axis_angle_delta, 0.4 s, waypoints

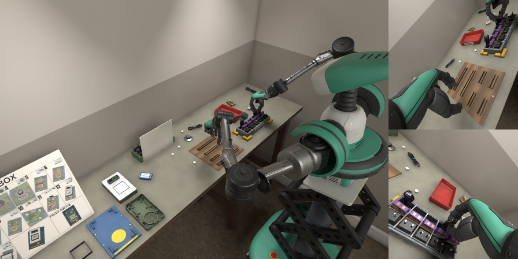R 520 -181 91, 4 -3 -100, 100 2 4, 10, tips 15 34 124, 24 59 125, 7 58 126, -10 42 56, -22 42 51. L 479 218 144, 0 0 -100, -87 50 0, 43, tips 15 -18 124, 24 -75 125, 7 -76 125, -10 -40 66, -21 -40 59. Base. Camera -127 985 964, 55 -56 -62, -72 -70 0

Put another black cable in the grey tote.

right position: 0.0 0.0 -0.1; gripper: 1.7; thumb: 0.0 -0.4 0.0; index: 0.0 0.3 0.0; middle: 0.0 0.4 0.0; ring: 0.0 0.0 0.0; little: 0.0 0.0 0.0
left position: 0.0 0.0 0.0; rotation: -0.70 -0.69 0.19 0.4; thumb: 0.0 0.0 0.0; middle: 0.0 0.0 0.0; ring: 0.0 0.0 0.0; little: 0.0 0.0 0.0
base: 0.0 0.0 0.1
